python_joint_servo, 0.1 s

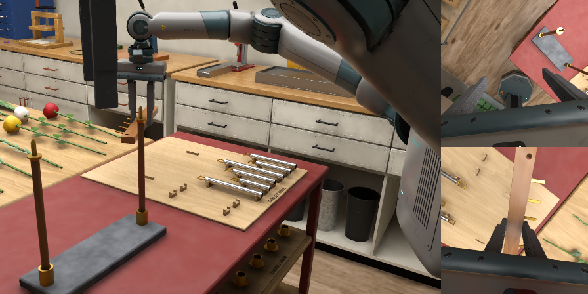R joints 113 42 -119 58 -69 87 102, 733 -463 159, 1 0 -100, 100 0 1, 34. L joints 133 27 -106 72 -56 106 -111, 620 205 418, 0 0 -100, 42 -91 0, 128. Torso joints 670. Base. Camera 431 755 550, 6 -94 -35, -100 -8 5
right.servo_j([1.967, 0.726, -2.073, 1.017, -1.204, 1.524, 1.781])
right.gripper.move(0.034)
left.servo_j([2.318, 0.477, -1.849, 1.252, -0.970, 1.852, -1.938])
left.gripper.move(0.128)
torso.move(0.670)
base.move(0.000, 0.000, 0.000)

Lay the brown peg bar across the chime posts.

right.servo_j([2.011, 0.692, -2.053, 1.048, -1.189, 1.568, 1.629])
right.gripper.move(0.000)
left.servo_j([2.318, 0.478, -1.849, 1.254, -0.970, 1.851, -1.938])
